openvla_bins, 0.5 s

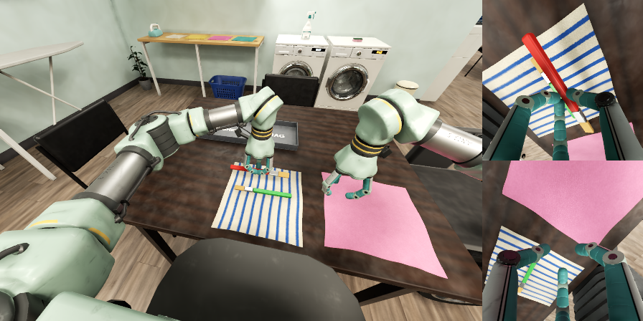R 280 80 502, 0 71 70, -20 69 -70, 46, tips 0 -31 146, 27 16 146, -26 15 146. L 58 32 608, 0 72 70, 20 -68 70, 9, tips 0 15 144, 6 -9 143, -6 -9 143. Base. Camera 536, 0 -72 -70

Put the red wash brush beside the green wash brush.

164 136 118 128 128 128 82 128 128 128 128 128 128 128 128 128 137 159 153 128 130 128 9 128 128 128 128 128 128 128 128 128 128 128 128
